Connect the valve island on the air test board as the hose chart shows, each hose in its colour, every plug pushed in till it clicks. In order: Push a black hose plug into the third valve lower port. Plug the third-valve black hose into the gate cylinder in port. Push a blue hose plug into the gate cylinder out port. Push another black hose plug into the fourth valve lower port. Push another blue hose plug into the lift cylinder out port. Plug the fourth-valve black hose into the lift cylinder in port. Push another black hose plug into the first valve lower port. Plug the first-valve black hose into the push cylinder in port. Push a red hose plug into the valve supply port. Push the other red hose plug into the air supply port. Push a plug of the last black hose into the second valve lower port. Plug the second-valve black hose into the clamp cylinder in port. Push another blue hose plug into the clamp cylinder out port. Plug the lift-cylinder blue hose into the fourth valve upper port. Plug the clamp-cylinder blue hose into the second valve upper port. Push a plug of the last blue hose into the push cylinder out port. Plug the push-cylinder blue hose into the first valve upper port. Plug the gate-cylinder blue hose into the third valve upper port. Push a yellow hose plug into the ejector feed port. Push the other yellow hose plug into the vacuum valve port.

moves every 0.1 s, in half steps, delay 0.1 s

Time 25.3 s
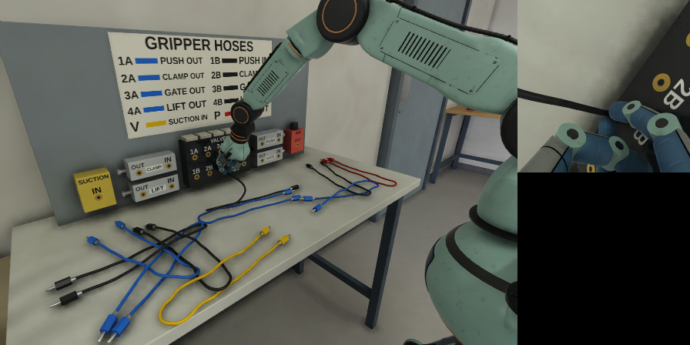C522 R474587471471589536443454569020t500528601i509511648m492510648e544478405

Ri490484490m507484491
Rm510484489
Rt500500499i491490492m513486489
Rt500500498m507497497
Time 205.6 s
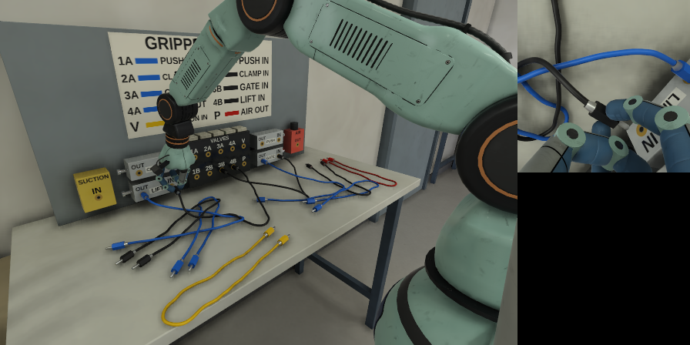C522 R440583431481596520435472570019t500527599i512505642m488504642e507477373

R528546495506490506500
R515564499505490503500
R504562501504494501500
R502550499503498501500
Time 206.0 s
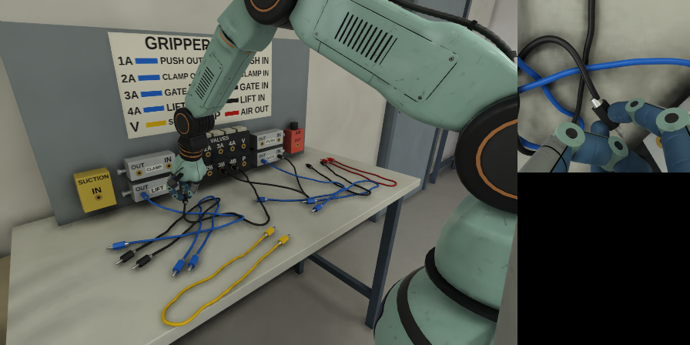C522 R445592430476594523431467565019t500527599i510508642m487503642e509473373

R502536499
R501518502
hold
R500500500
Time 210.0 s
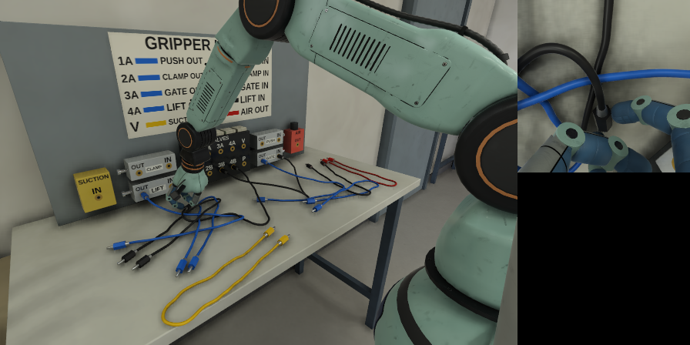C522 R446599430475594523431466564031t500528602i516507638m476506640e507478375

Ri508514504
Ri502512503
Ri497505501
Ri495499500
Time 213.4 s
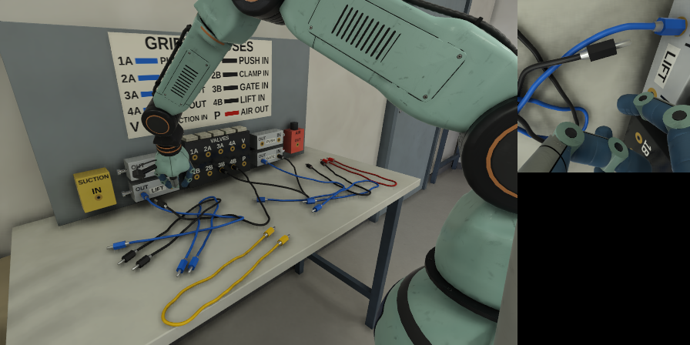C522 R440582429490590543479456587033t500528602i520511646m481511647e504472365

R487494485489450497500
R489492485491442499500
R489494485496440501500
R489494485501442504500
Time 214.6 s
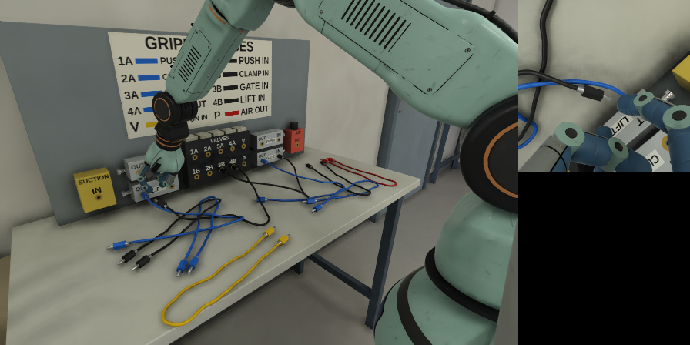C522 R431578420464590525426456551033t500528602i520511646m481511647e508466365

R516524510475492502500
R514526512471490509500
R512522511470488518500
R511522509473488526500
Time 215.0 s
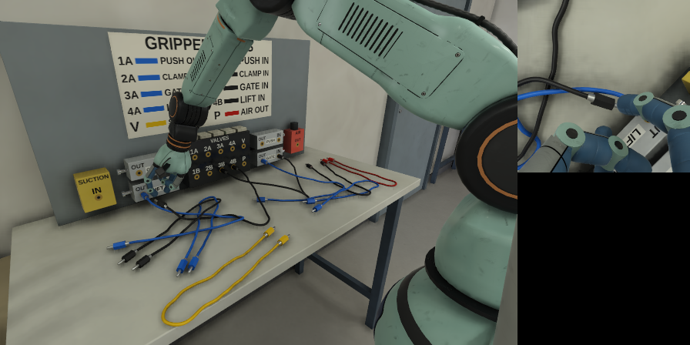C522 R434583421459591508425462554033t500528602i520511646m481511647e510470371

R509524510474490530500
R506532511478492530500
R501536510486496528500
R493534504494500519500
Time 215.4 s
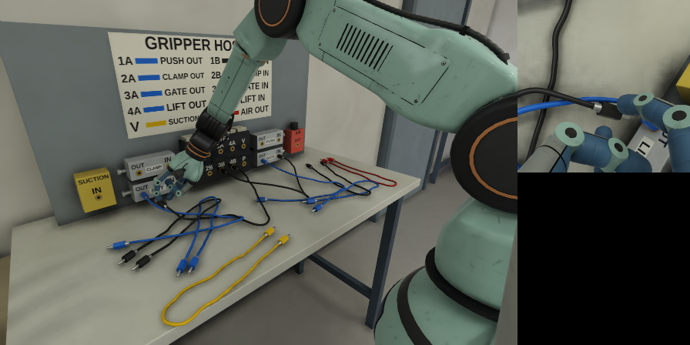C522 R435589423442581490430456556033t500528602i520511646m481511647e513477380

R487528498
R491516497
R497506499
hold
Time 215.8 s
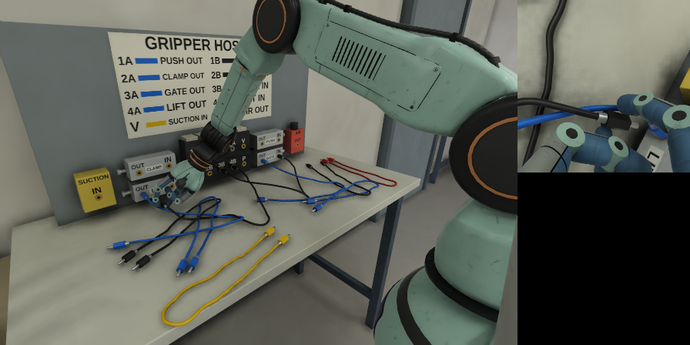C522 R433593423437577489433453557033t500528602i520511646m481511647e513483383

hold
R499504503
R497506505
R499504504
hold
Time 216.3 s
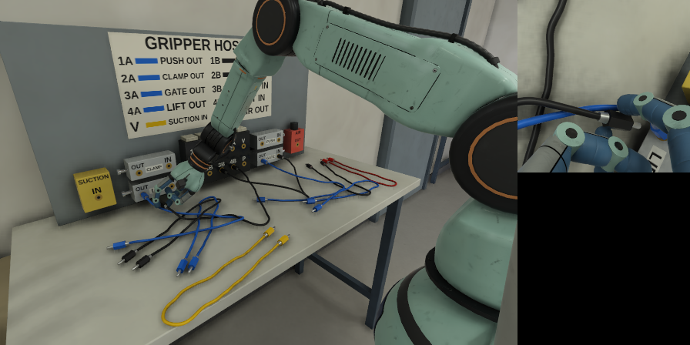C522 R433594423437577489433453557033t500528602i520511646m481511647e512484384

hold
hold
Ri492495499m509495498
Ri487492493m513493493
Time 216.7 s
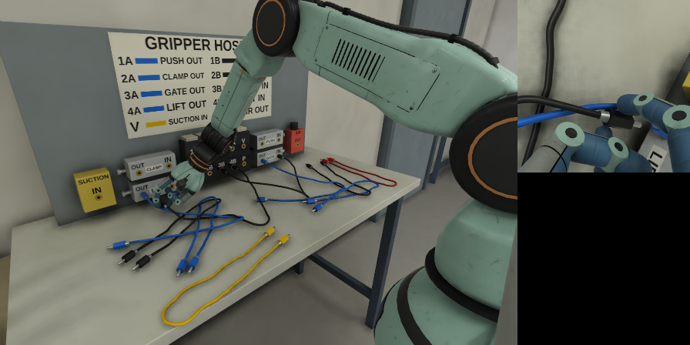C522 R433594423437577489433453557033t500528602i520511646m481511647e512484384

Ri487492493m513493493
Ri487493492m513493492
Ri486496492m514495492
Ri485497492m514497492
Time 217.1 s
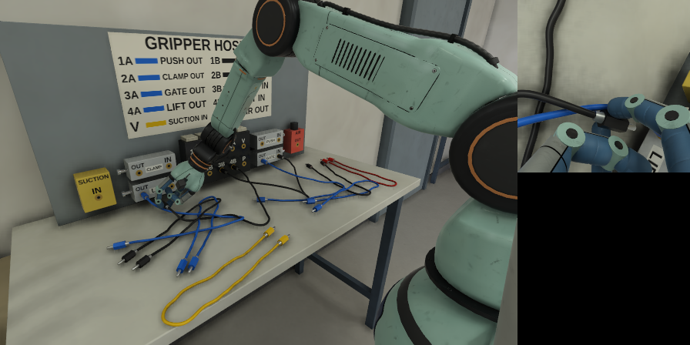C522 R433594423437577489433453557021t500528602i514505643m488503643e512484384

Rm514499493
Rt500500498i485498493
Rt500499497
hold
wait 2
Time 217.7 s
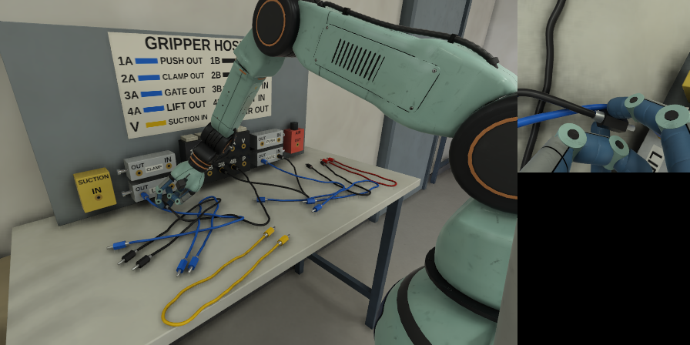C522 R433594423437577489433453557020t500527599i514504643m489503642e512484384

R504492507501504485500
R506486513503510470500
R505484515505516465500
R503488516510520465500
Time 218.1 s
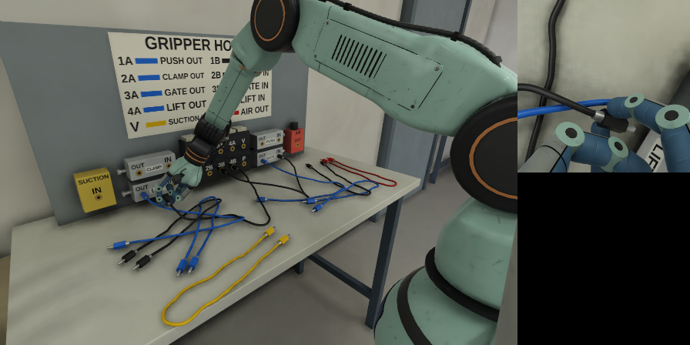C522 R434592425448585493430462560020t500527599i514504643m489503642e512482382

R501492516515522470500
R501494516520524472500
R500496519524526477500
R497500522526526483500
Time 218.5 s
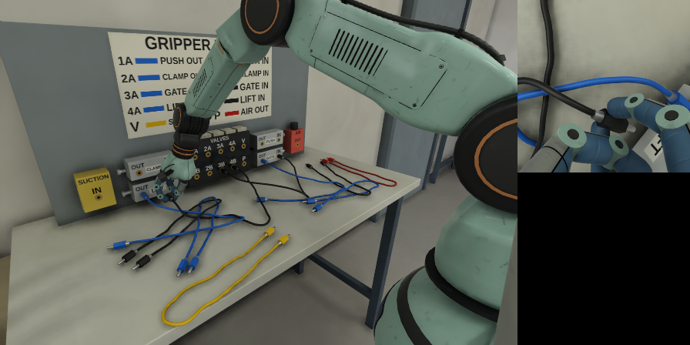C522 R435591429468594510433470568020t500527599i514504643m489503642e508480377

R494502525522520489500
R494504525517514494500
R497504518510510497500
hold
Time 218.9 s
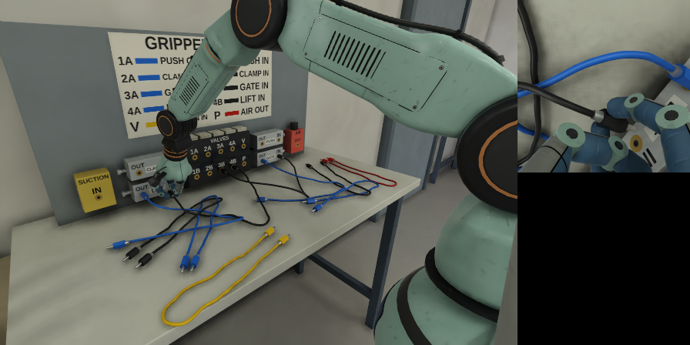C522 R434591435477593527440464572020t500527599i514504643m489503642e504482374

hold
hold
hold
hold
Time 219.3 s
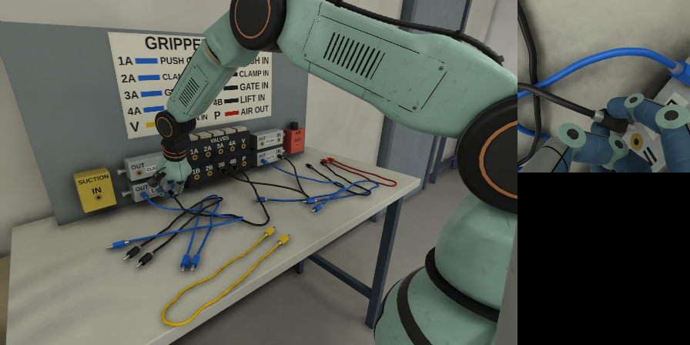C522 R434591435477593528441464572020t500527599i514504643m489503642e504482374

hold
R503496510
R504494520
R504496524
R503500522
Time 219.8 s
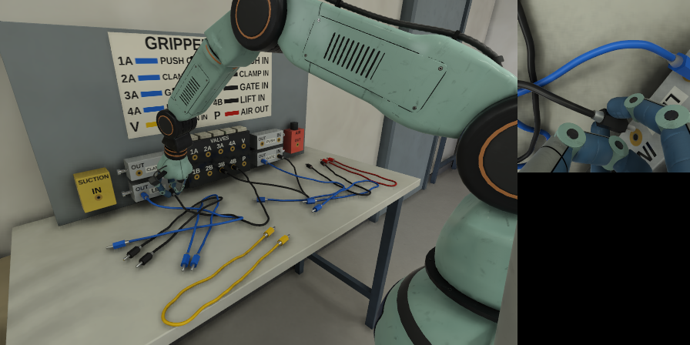C522 R435591437477593528441464572020t500527599i514504643m489503642e504483374

R501500515
hold
hold
hold
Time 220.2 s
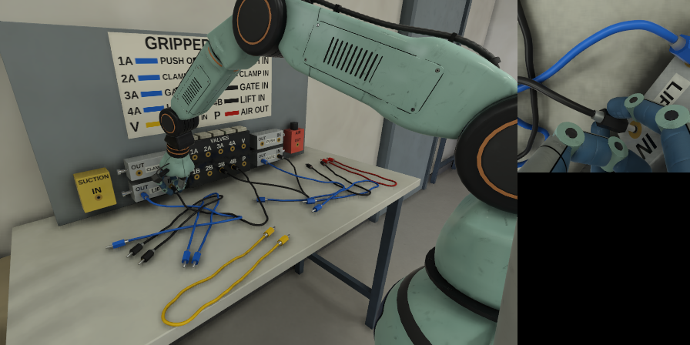C522 R435591440477593528441464572020t500527599i514504643m489503642e504484376

hold
hold
hold
R499502503
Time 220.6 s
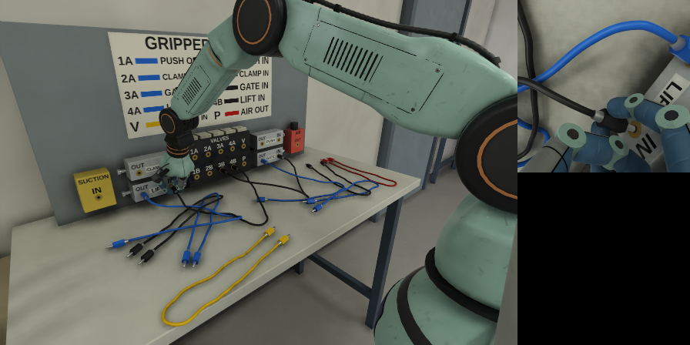C522 R435591440477593528441464572020t500527599i514504643m489503642e504484376

R498504507
R498504507
R498502507
R499502504
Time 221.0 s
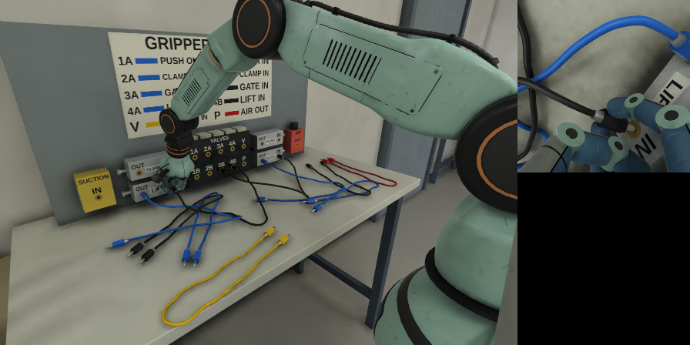C522 R435591442477593528441464572020t500527599i514504643m489503642e504485376

R499504504
R499504504
R499502504
R499500504
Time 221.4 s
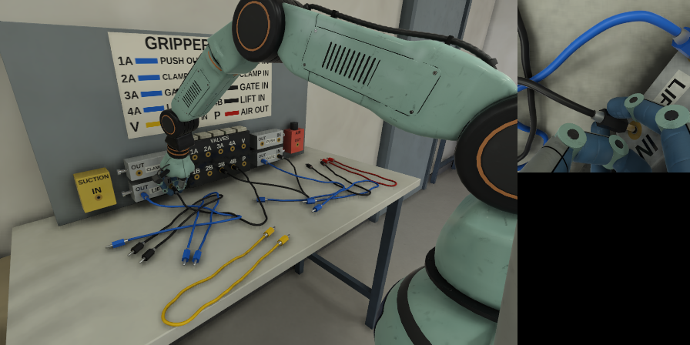C522 R435592442477593528441464572020t500527599i514504643m489503642e504486377

R499502504
R499502504
R499502504
R500500500
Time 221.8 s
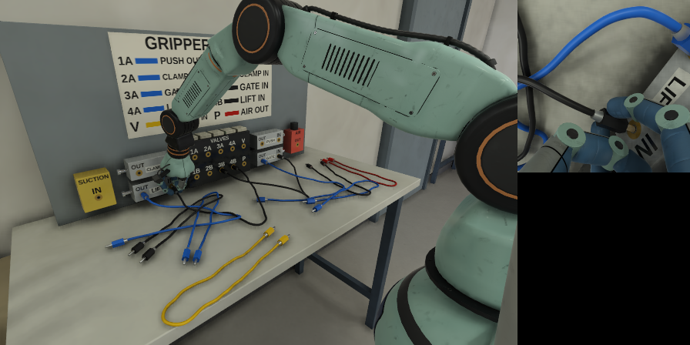C522 R435592443477593528441464572020t500527599i514504643m489503642e504487377

hold
hold
hold
hold
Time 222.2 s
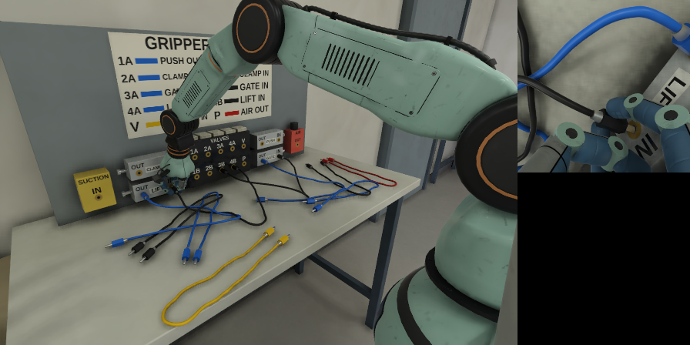C522 R435592443477593528441464572019t500527599i514504643m489503642e504487377

hold
R499498503503500501500
R497496503506500504500
R499494504509500508500
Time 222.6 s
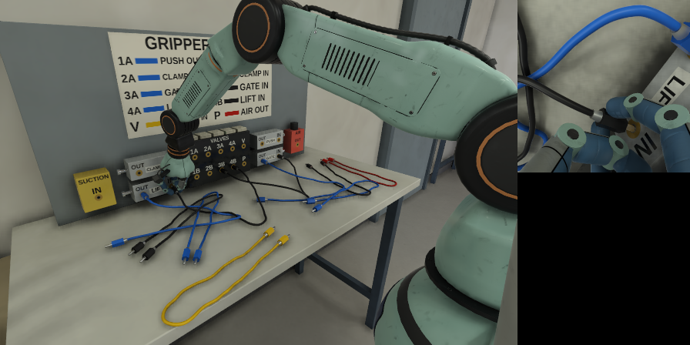C522 R434592443476593529441463572019t500527599i514503643m489503642e504487377

R501492504509500508500
R501494502506500504500
hold
hold
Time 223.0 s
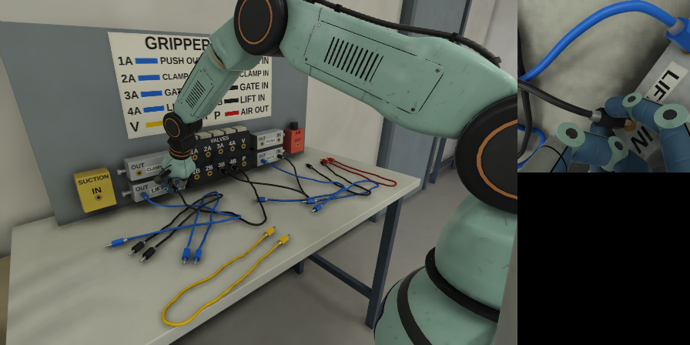C522 R435591444473590533443457570019t500527599i514502643m488502642e505484376

hold
hold
hold
hold
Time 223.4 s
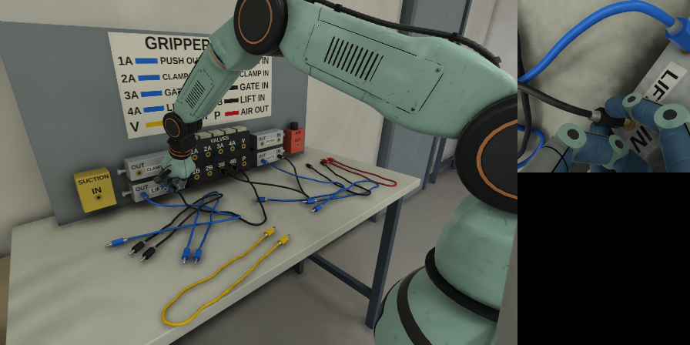C522 R434591444473590534443457570019t500527599i514502643m488502642e505484376

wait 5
R500496500
R498496501501500502500
R495496504
R492496509
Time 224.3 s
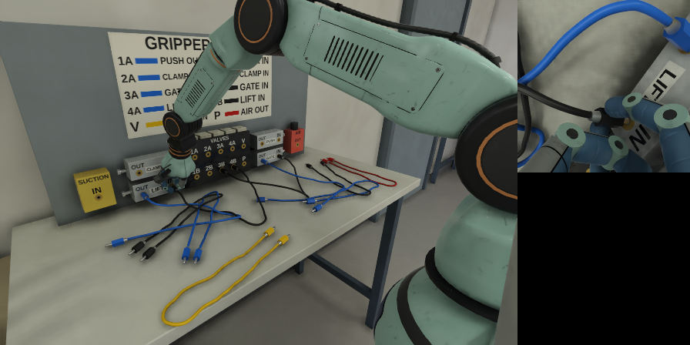C522 R434590444472590534443456570019t500527599i514502643m488502642e505484376

R491496511
R490496514
R490498514
R489498512
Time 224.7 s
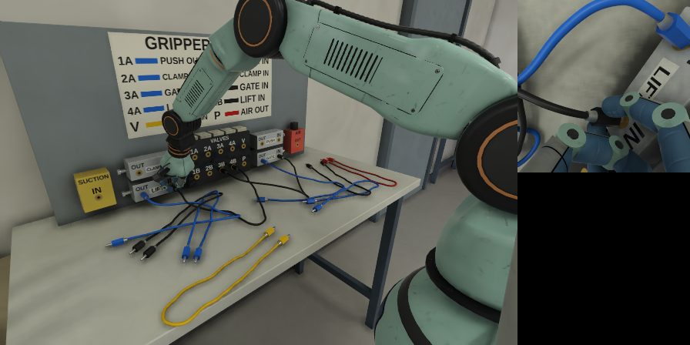C522 R433590445472590533443457570019t500527599i513499642m488498641e505485377

R492500509
hold
R499498503
R502500499
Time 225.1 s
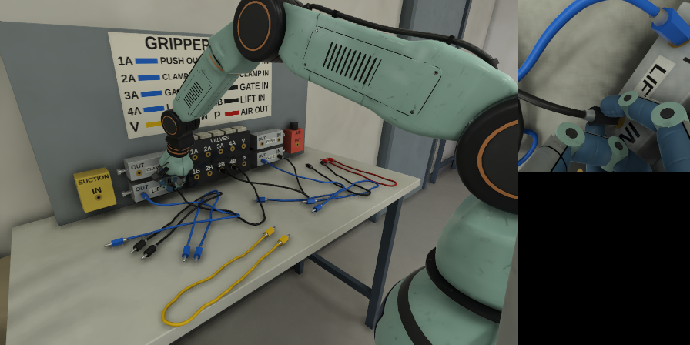C522 R432590446472590533443457570019t500527599i513498641m488498641e504486377

R502500499
hold
hold
hold
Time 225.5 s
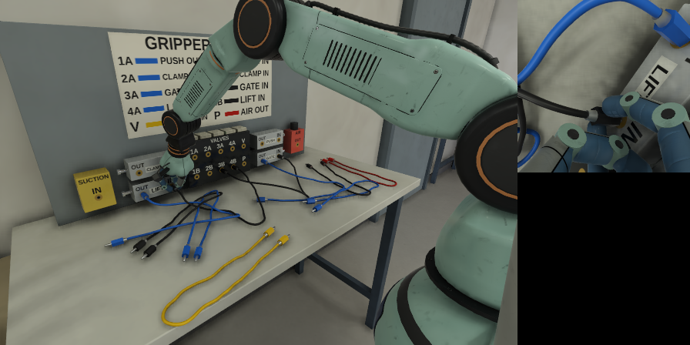C522 R433590446472590534443456570019t500527599i513500642m488499641e505485377

Ri506504499m494504499
hold
Ri506504499m494504499
Rt500501501i506505499m494505499
Rt500501502i505507503m494507504
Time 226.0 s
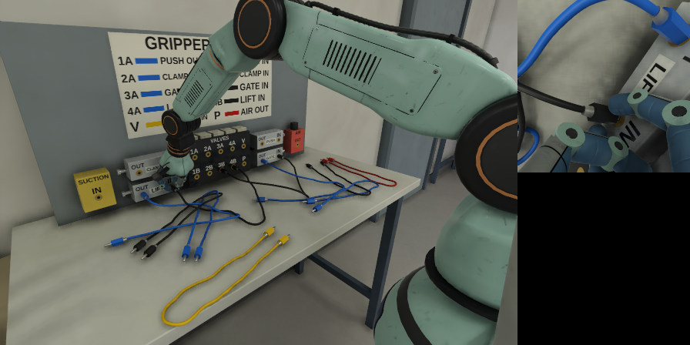C522 R433590446472590534443456570027t500527599i519503641m483503640e505485377

Rt500501502i501506504m499506504
Rt500500502i497503503m502503503
Rt500500501i497502502m502502502
Ri498502503m500502503
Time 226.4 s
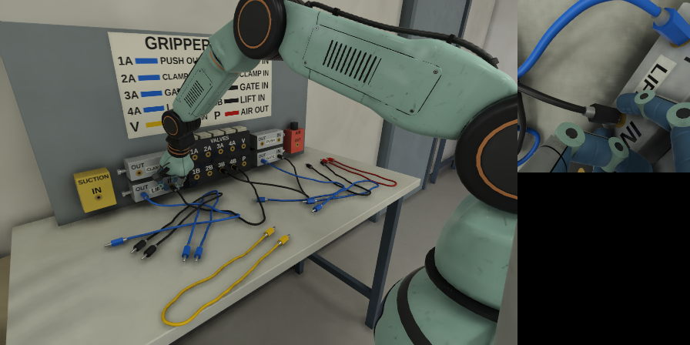C522 R433590446472590534443456570032t500528602i520510644m481509644e505486377

hold
Ri500502502
Ri500503502
R501500497
R508500491i500503500
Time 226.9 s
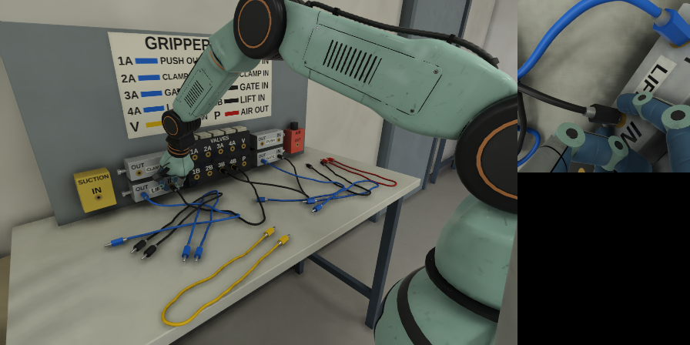C522 R433590446472590534443456569033t500528602i520511647m480511647e505485377

R515500482503500501500i500501498
R519502475i500499498
R517502475503500501500i500498499
R510500486
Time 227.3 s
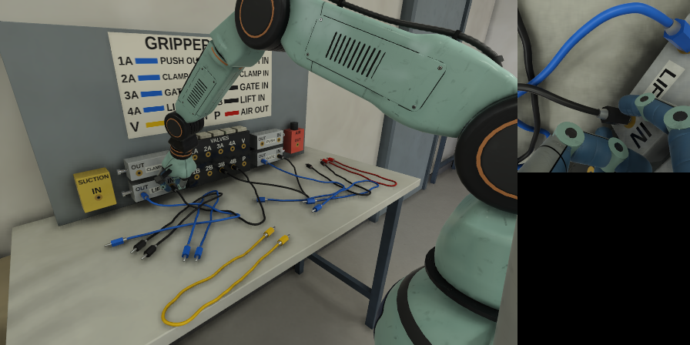C522 R436590442471589535443455569034t500528602i520513646m480511647e506481375

hold
hold
Ri494496501m507496500
Rm506496501
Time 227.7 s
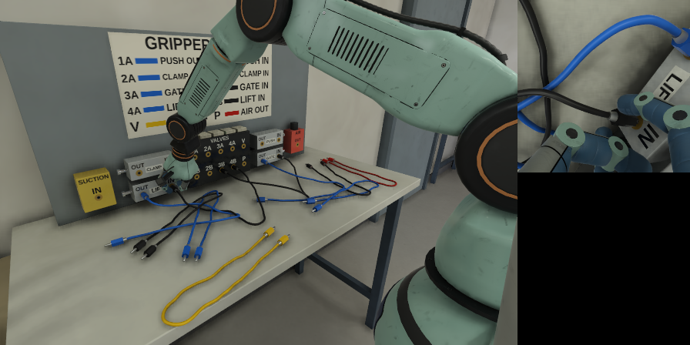C522 R437590441471589536443454569033t500528602i520511646m480511647e506479375

Ri494497501m506496501
Ri492496499m507496499
Ri491495498m509495498
Rm508496498
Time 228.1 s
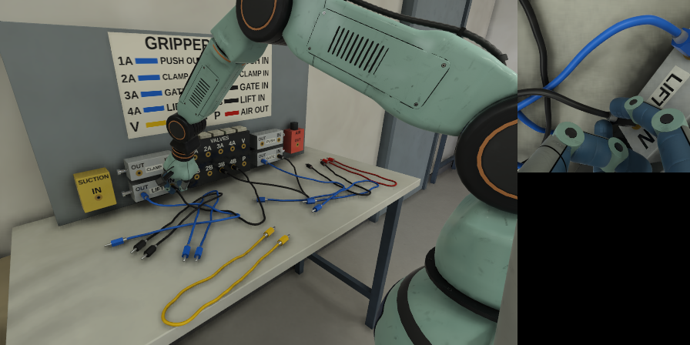C522 R437590441471589535443454569021t500528602i512507647m488506647e506479375

Ri491495497m507496498
Ri490495496m511495496
Ri488495495m512495494
Rt500500497i486495493m514495492
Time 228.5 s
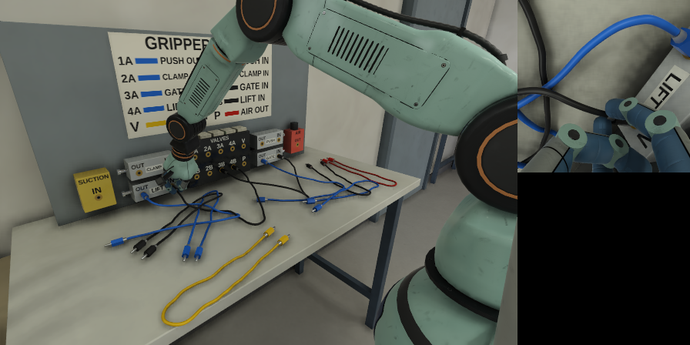C522 R437590441471589536444454569017t500528602i510504648m491504648e506479375

Rt500499497i485496492m516496492
Ri484497492m516497492
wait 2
R499498503
R496496508
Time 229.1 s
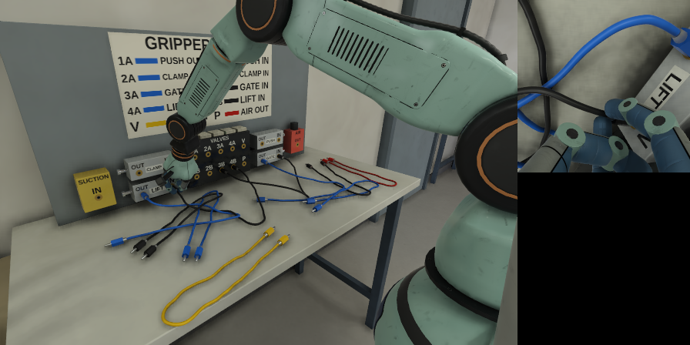C522 R437590441471589536444454569016t500527599i510504648m491504647e506479375

R491494511
R490494514
R488494514t500501502i494503498m505504498
R485494518t500500499i492506497m508509497
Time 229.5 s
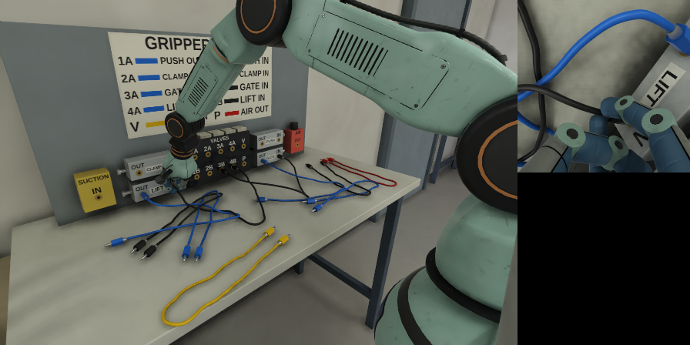C522 R436589442471589535443455569015t500527599i510499646m491499646e506481375

R485494520i492508498m507509497
R486494521m508509498
R487498519i493509500m506508499
R487502517t500500501i492510500m507509500
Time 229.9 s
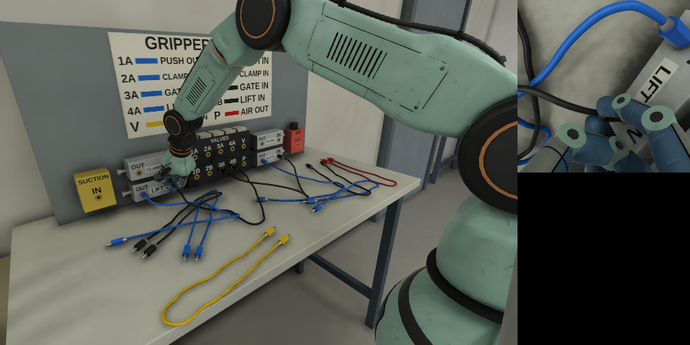C522 R435589444472589535443455569017t500527598i510495644m491495643e505482376

R485500513
R485498511
R485496513
R491494511
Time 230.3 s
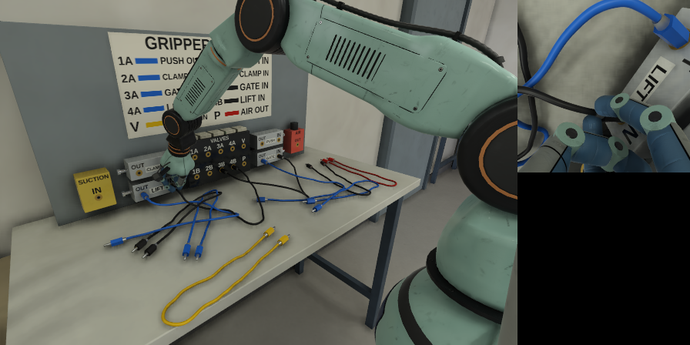C522 R434589445472589535443455569018t500527599i510494644m490494643e505483376

hold
hold
R501498502
R510500491
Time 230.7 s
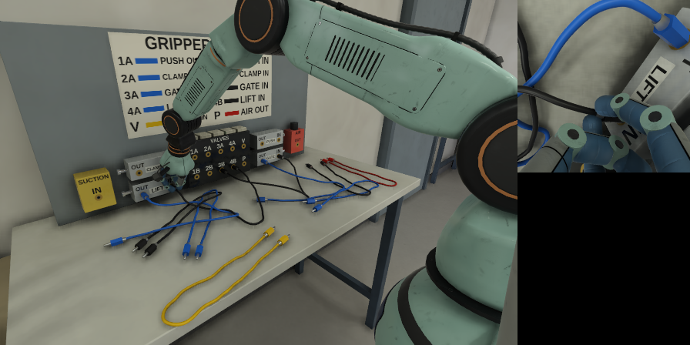C522 R434589444472589535443455569017t500527599i510494644m490494643e505484376

R514504485
R514504485i490503497m508503497
R510502491i490499496m508499496
Rt500501501i490498496m508498496
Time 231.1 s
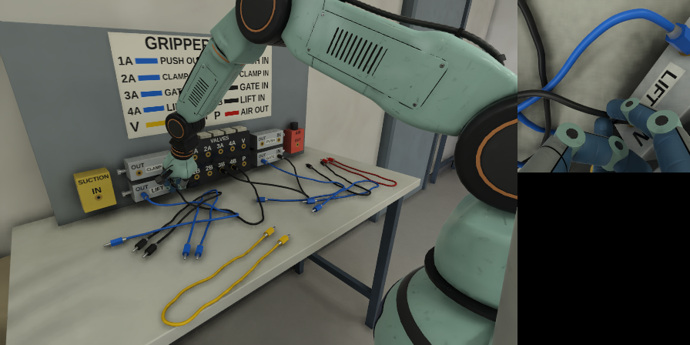C522 R436589442471589536444454569017t500527599i510506648m491505646e506480375

Rt500501502i490499496m508500496
Rt500501502i490500496m508501496
Ri507504500m494503500
Rt500499498i507502499m493502499
Ri508501499m492501499
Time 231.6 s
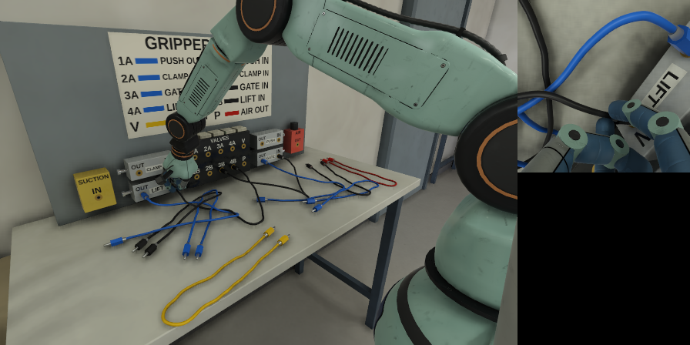C522 R436590441471589536443454569020t500528602i511509648m491507646e506480375

Ri508503499m493503499
Ri505502500m494504501
Ri502502500
Rt500500501m498502502
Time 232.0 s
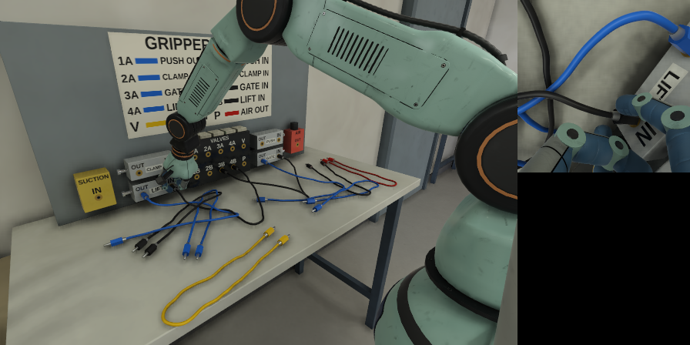C522 R437589441471589535443454569031t500527599i520511647m482510645e506480375

Rt500501501
Rt500501502
Rt500501502
hold
Rt500500501
hold
R503498495500498500500
R510482473500488494500
R515466451501476485500
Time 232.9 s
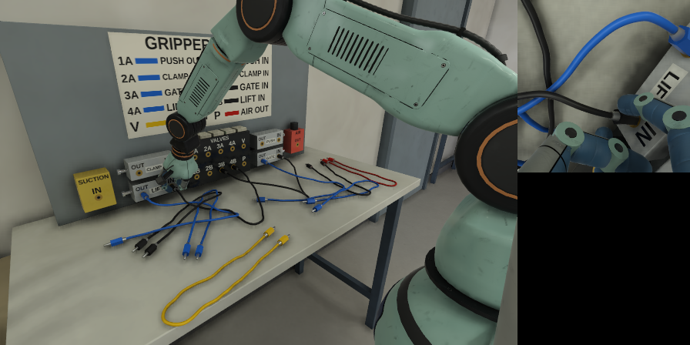C522 R437589441471589535443454568034t500528602i520512647m480512647e506479375

R514466439502454474500i500499500
R507474439500432466500
R498482444497422465500
R495486445494418468500
